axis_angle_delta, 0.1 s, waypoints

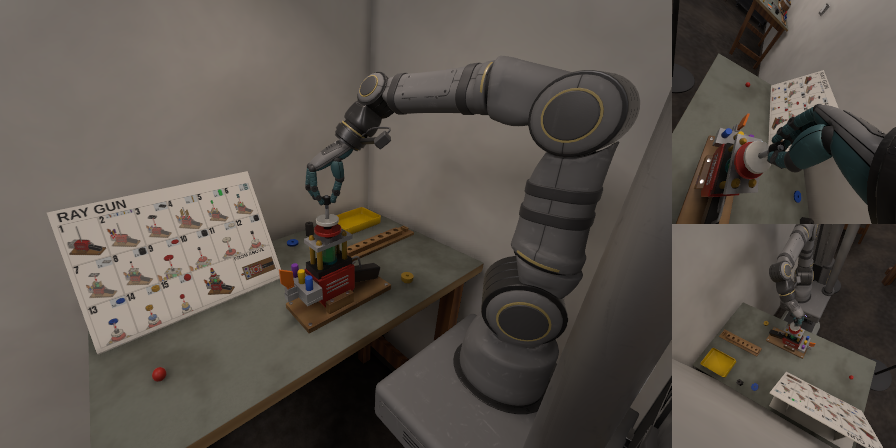R 413 107 272, 0 1 -100, 50 87 1, 10, tips 13 26 105, 20 48 105, 5 49 105. Base. Camera -79 437 507, 73 -52 -45, -59 -80 -3

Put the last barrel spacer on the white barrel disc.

position: 0.0 0.0 -1.2; rotation: -0.72 -0.11 0.68 0.7; gripper: 0.0; thumb: 0.1 1.1 -0.3; index: -0.1 -0.6 -0.2; middle: 0.1 -0.4 -0.2
base: 0.0 0.0 0.0
